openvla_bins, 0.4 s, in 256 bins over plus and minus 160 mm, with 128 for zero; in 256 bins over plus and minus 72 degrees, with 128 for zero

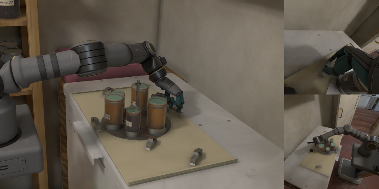R 114 43 1264, 12 84 53, 71 30 -64, 14, tips 13 21 104, 13 57 105, 5 37 62. Base. Camera 562, 5 -92 -39

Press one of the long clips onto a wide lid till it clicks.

128 128 128 128 128 128 18 128 132 128 128 126 128 128 128 128 128 128 128
